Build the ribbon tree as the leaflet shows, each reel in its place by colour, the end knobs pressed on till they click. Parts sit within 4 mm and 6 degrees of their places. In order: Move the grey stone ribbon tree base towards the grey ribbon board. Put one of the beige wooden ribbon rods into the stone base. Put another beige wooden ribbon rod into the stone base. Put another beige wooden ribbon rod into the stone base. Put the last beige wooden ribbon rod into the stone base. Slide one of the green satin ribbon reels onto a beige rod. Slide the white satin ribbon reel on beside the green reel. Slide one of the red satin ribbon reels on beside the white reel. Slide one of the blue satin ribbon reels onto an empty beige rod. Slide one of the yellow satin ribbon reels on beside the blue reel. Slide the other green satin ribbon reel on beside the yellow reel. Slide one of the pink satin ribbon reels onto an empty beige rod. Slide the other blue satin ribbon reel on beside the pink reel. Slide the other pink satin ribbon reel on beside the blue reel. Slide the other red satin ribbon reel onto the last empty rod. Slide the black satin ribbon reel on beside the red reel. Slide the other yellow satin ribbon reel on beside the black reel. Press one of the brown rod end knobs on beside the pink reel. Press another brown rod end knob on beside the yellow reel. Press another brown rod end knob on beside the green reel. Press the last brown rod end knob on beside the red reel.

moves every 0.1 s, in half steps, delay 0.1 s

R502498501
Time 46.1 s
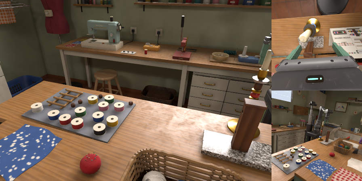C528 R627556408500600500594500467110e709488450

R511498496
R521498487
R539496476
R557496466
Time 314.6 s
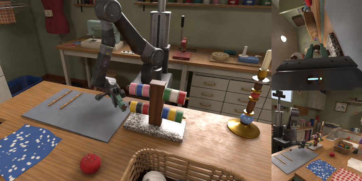C528 R486618433541508409512598514023e466520494

R520496509
R517498501
R512498497
R510496498
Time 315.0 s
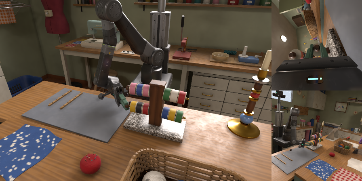C528 R489618434541508409512598514023e467519494

hold
R504498502
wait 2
R504498500
R508498497
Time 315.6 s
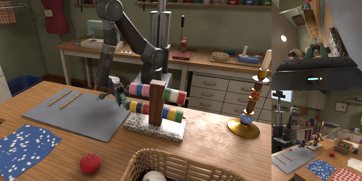C528 R490618433541508409512598514023e468519494

R510498498
R509498500
R509498500
hold
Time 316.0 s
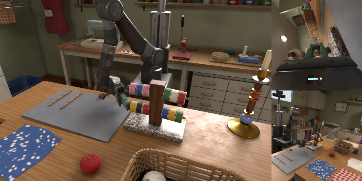C528 R491617433541508409512598514023e468518493

hold
R507500499
R502498501
hold
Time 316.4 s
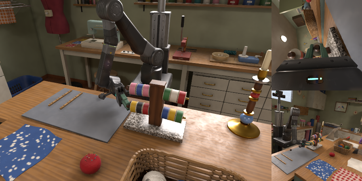C528 R491617433541508409512598514023e468518493

hold
hold
R502498501
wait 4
R502500501500500500510
hold
hold
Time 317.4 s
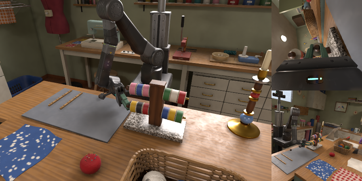C528 R491617433541508409512598514023e468518494

hold
hold
hold
R505498509
R506496520
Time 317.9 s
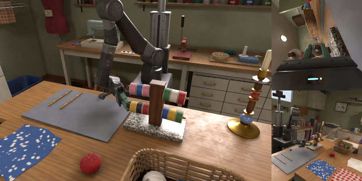C528 R491617433541508409512598514033e468518494

R506494536499500502500
R505492548496496505500
R506492546490490513500
R509492535484480526500
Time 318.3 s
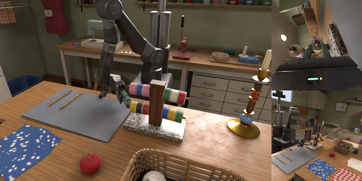C528 R492616440542508410510599513033e466517497

R511494525478472534500
R512494523475470537500
R512496523475470537500
R512496523477468538500
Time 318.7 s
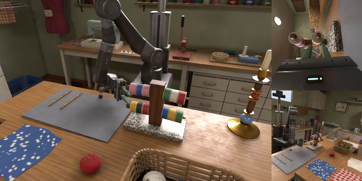C528 R493615446556506417487599498033e465517499

R510498522476468540500
R509498524474468539500
R509500524475468537500
R509500524475470537500
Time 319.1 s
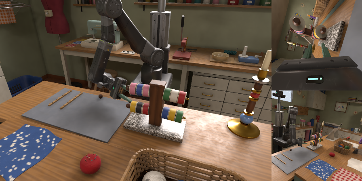C528 R495615451572511431462589474033e467515499

R506502525477470538500
R505502524477468538500
R505504524476468540500
R505506524474470539500
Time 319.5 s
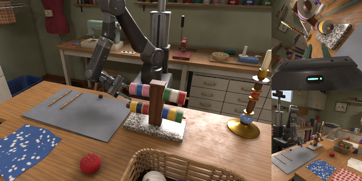C528 R496615455580519444450572453033e471512500

R502506525475470537500
R500508524477468538500
R501510522477468538503
R499512522474470539500
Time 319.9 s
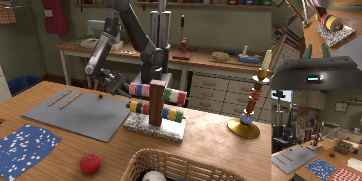C528 R496617461584536460447542427033e477508501

R497514521475470537500
R498514519477472536500
R498514514482476531500
R499512513485480524500
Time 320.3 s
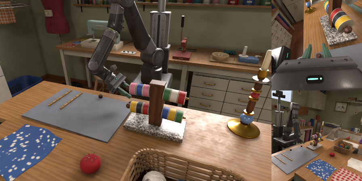C528 R495620465581550469456517412036e483504503

R498512510490486517500
R499510506495492511500
R500508504497496507500
R501504503
